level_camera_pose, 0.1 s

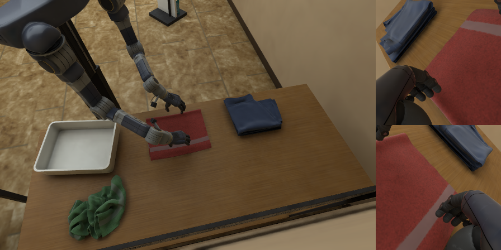R -69 1008 478, 0 100 0, 89 0 45, 69, tips 15 4 124, 21 89 125, 4 89 125, -12 90 121, -27 91 108. L -94 1005 688, 0 100 0, -99 0 12, 69, tips 15 -5 124, 21 -88 126, 4 -89 125, -12 -89 122, -27 -91 109. Base. Camera 1079, -1 86 50, 100 1 0
R483752370500600500589500545069t500500500i500500500m500500500r500500500l500500500 L477751422500600500401500512069t500500500i500500500m500500500r500500500l500500500 B500500500

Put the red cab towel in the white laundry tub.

R485755369500600500588500548069l500501500 L475755418500600500400500509069
